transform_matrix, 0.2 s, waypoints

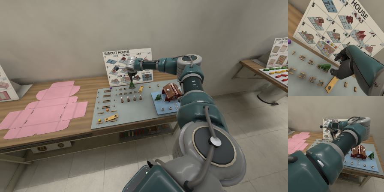R 648 -413 122, 2 -2 -100, 84 -54 2, 17, tips 15 24 125, 15 69 126, 6 44 74, -10 40 66, -21 39 60. Base. Head -43 49. Camera 112 -58 629, 48 -45 -75, -68 -73 0
matrix: 0.544 0.839 0.017 0.648 0.839 -0.543 -0.020 -0.413 -0.008 0.025 -1.000 0.122; gripper: 0.017; thumb: 0.015 0.024 0.125; index: 0.015 0.069 0.126; middle: 0.006 0.044 0.074; ring: -0.010 0.040 0.066; little: -0.021 0.039 0.060
base: 0.000 0.000 0.000
head: -0.750 0.849

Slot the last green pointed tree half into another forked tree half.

matrix: 0.542 0.840 0.018 0.649 0.840 -0.542 -0.017 -0.413 -0.004 0.025 -1.000 0.118; index: 0.014 0.070 0.126; little: -0.021 0.040 0.060
head: -0.748 0.849
